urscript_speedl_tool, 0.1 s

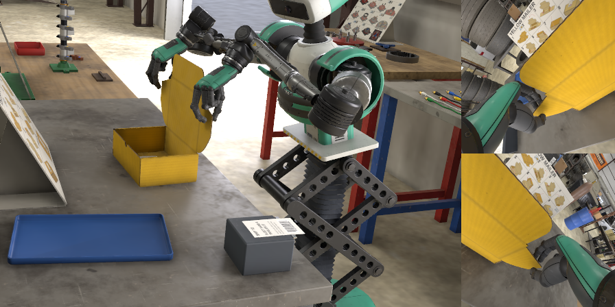R -156 490 1932, -6 99 13, -90 0 -44, 18, tips 15 32 124, 24 65 125, 6 65 124, -10 40 65, -21 39 59. L -12 492 1636, 7 99 -12, 89 -1 46, 17, tips 15 -33 123, 23 -65 125, 6 -65 125, -10 -40 65, -21 -39 59. Base. Camera 688, 3 34 94, 100 -9 0

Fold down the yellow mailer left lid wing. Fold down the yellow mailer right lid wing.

speedl(in_tool([0.006, -0.003, 0.006, 0.00, 0.00, 0.00]), a=5) # right
rq_move(199) # right
set_thumb([0.000, 0.000, 0.000]) # right
set_index([0.000, 0.000, 0.000]) # right
set_middle([0.000, 0.000, 0.000]) # right
set_ring([0.000, 0.000, 0.000]) # right
set_little([0.000, 0.000, 0.000]) # right
speedl(in_tool([-0.006, 0.003, 0.004, 0.00, 0.00, 0.00]), a=5) # left
rq_move(196) # left
set_thumb([0.000, 0.000, 0.000]) # left
set_index([0.000, 0.000, 0.000]) # left
set_middle([0.000, 0.000, 0.000]) # left
set_ring([0.000, 0.000, 0.000]) # left
set_little([0.000, 0.000, 0.000]) # left
set_base([0.000, 0.000, 0.00])
